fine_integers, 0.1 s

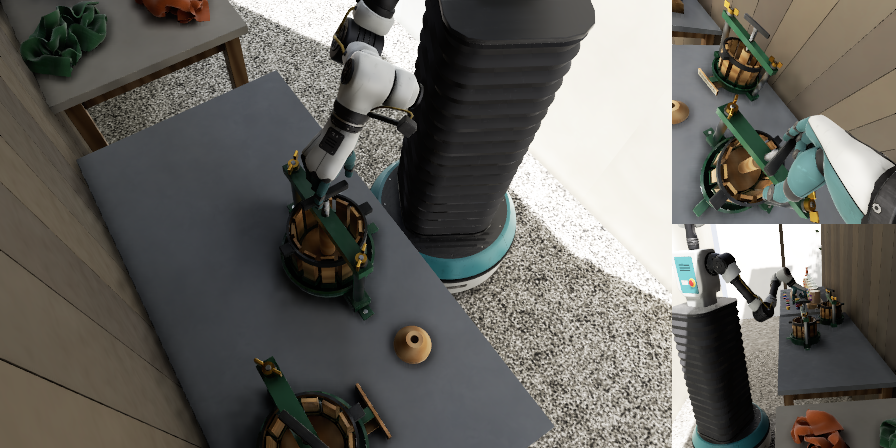R 437 -408 282, -2 -1 -100, 75 -66 -1, 52, tips 15 0 125, 17 90 126, 6 43 74, -10 40 66, -21 39 60. Base. Camera 970 -413 1104, -48 1 -87, 4 100 -1
43657,-40771,28194,28635,12872,-305,5171,1544,-3,12474,1696,9008,12595,570,4328,7437,-976,4030,6612,-2142,3864,5951,0,0,0

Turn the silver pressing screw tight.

40307,-41781,28179,28630,12830,-265,5342,1529,-67,12458,1496,9508,12495,568,4329,7447,-978,4037,6625,-2120,3858,5946,-8,-19,-4
